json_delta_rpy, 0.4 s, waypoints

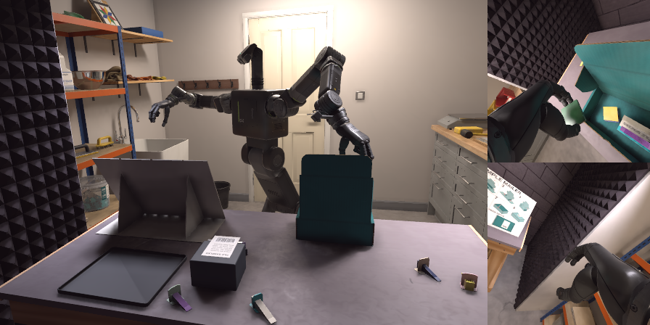R 425 -298 1204, 41 11 -91, 87 24 42, 57, tips 15 10 124, 24 83 126, 7 83 125, -10 40 67, -21 39 59. L 242 756 1123, -4 1 -100, 11 -99 -2, 45, tips 15 -13 124, 23 -72 125, 7 -73 125, -10 -43 56, -22 -41 51. Base. Camera 1185 1366 1414, -60 -76 -24, -78 63 -4

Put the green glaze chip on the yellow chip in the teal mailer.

{"right": {"position": {"x": -0.1, "y": -0.1, "z": 0.1}, "rotation": {"roll": -0.1, "pitch": 0.0, "yaw": 0.0}, "thumb": {"thumb_x": 0.1, "thumb_y": -0.2, "thumb_z": 0.0}, "index": {"index_x": 0.0, "index_y": 0.2, "index_z": 0.0}, "middle": {"middle_x": 0.0, "middle_y": 0.1, "middle_z": 0.0}, "ring": {"ring_x": 0.0, "ring_y": -0.1, "ring_z": 0.0}, "little": {"little_x": 0.5, "little_y": 0.0, "little_z": -0.8}}, "left": {"position": {"x": 34.8, "y": 5.1, "z": -59.6}, "rotation": {"roll": -0.2, "pitch": -1.7, "yaw": -28.5}, "grip": 0.32, "thumb": {"thumb_x": 0.7, "thumb_y": -16.0, "thumb_z": -2.0}, "index": {"index_x": -0.8, "index_y": 7.9, "index_z": -1.6}, "middle": {"middle_x": -0.5, "middle_y": 6.0, "middle_z": -1.7}, "ring": {"ring_x": -0.1, "ring_y": -0.2, "ring_z": -0.2}, "little": {"little_x": 0.4, "little_y": 0.0, "little_z": -0.1}}, "base": {"forward": -0.1, "left": 0.0, "turn_left": 0.0}}
